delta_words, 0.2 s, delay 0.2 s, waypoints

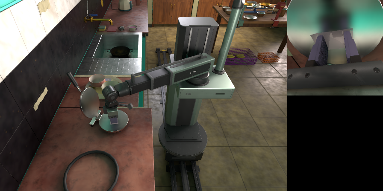R -171 803 746, 0 100 0, 19 0 -98, 34. Base. Camera 840, 0 65 76, 100 0 0

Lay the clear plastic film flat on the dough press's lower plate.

R left 1 up 12 tipright 1 open 2 B500500500
